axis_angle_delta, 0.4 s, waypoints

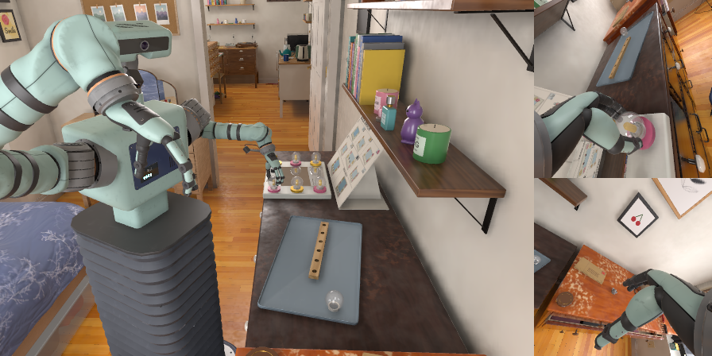R 453 -330 493, 0 0 -100, 100 0 0, 81, tips 13 -10 103, 18 89 104, 3 90 105. L 188 498 69, 0 0 -100, -92 40 0, 41, tips 14 -12 105, 18 -67 105, 3 -66 106. Base. Camera 810 -661 713, -44 79 -43, 88 48 -2

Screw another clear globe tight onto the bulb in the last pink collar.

right position: 0.0 0.1 0.0; rotation: -0.03 -0.70 -0.72 0.2
left position: 0.0 0.0 0.1; rotation: 0.00 0.06 1.00 1.5; gripper: 5.0; thumb: 0.1 0.5 0.0; index: 0.0 -0.5 0.0; middle: 0.0 -0.5 0.0
base: 0.0 0.0 0.0
